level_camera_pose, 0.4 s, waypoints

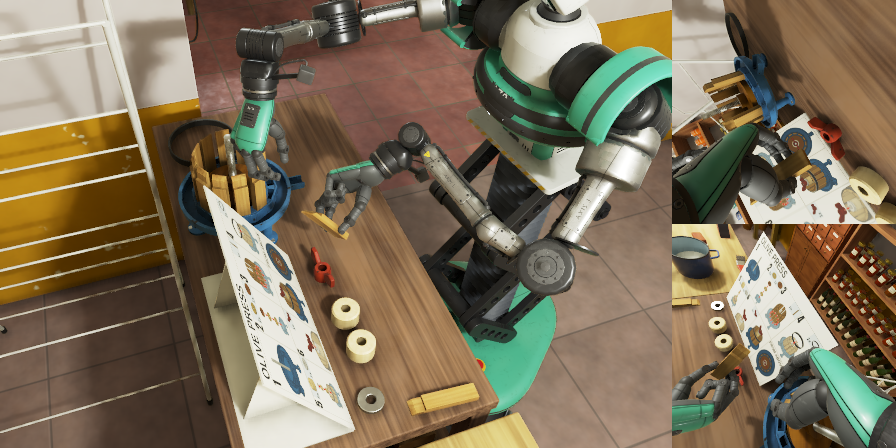R -90 778 849, 33 93 14, -50 30 -81, 22, tips 15 28 124, 24 66 126, 6 66 125, -10 41 65, -22 40 59. L 18 880 795, -38 46 -80, 77 -32 -55, 24, tips 14 -27 124, 24 -66 126, 6 -66 125, -10 -42 56, -22 -42 51. Base. Camera 1018, 2 74 67, 100 -2 0
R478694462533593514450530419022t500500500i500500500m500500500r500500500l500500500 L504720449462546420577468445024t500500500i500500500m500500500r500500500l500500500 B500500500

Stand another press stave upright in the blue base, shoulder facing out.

R486694444547586520461541418023l501499501 L502719451462541417579468448010t501491498i499505499m500505498r501501500l501501501
